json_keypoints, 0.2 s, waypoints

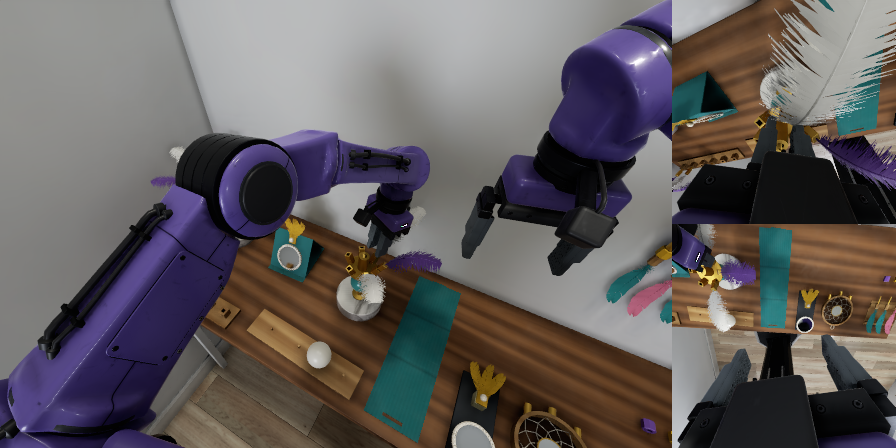R 401 -139 447, 0 0 -100, 0 -100 0, 94. L 565 32 211, -11 11 -99, -70 -71 0, 20. Base. Camera 128 19 740, 66 17 -73, 24 -97 0
{"right": {"points": [401.4, -138.5, 567.2, 401.5, -81.5, 447.2, 401.3, -195.5, 447.2]}, "left": {"points": [578.1, 18.8, 329.1, 550.9, 17.4, 210.5, 579.3, 46.2, 210.6]}, "base": [0.0, 0.0, 0.000]}

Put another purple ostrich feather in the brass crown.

{"right": {"points": [400.9, -138.7, 567.3, 401.1, -81.7, 447.3, 401.0, -195.7, 447.3]}, "left": {"points": [579.6, 24.5, 364.9, 552.5, 22.4, 246.3, 580.5, 51.6, 246.3]}}
